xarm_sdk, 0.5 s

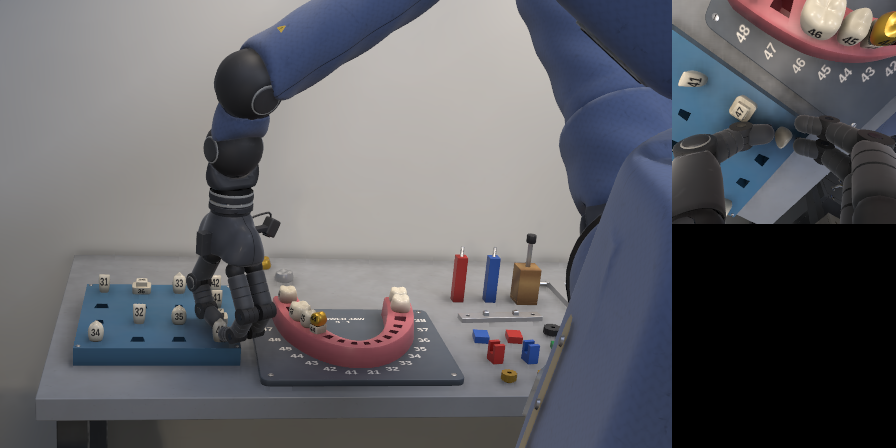R 616 -466 836, 1 0 -100, -86 52 -1, 23, tips 0 -23 159, 15 21 160, -15 22 160. Base. Camera 94 777 1420, 27 -92 -30, -95 -31 7
arm.set_servo_cartesian([616.1, -466.1, 836.4, -179.4, 0.2, -121.1])
arm.set_gripper_position(126)
arm.move_thumb(0.0, -23.2, 158.9)
arm.move_index(15.2, 21.4, 160.1)
arm.move_middle(-15.2, 22.3, 160.2)
base.move(0.0, 0.0, 0.0)

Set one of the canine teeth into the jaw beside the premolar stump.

arm.set_servo_cartesian([615.8, -466.4, 831.0, -179.3, 0.3, -121.0])
arm.set_gripper_position(71)
arm.move_thumb(0.0, -17.2, 158.9)
arm.move_index(15.2, 16.4, 160.1)
arm.move_middle(-15.2, 17.3, 160.2)
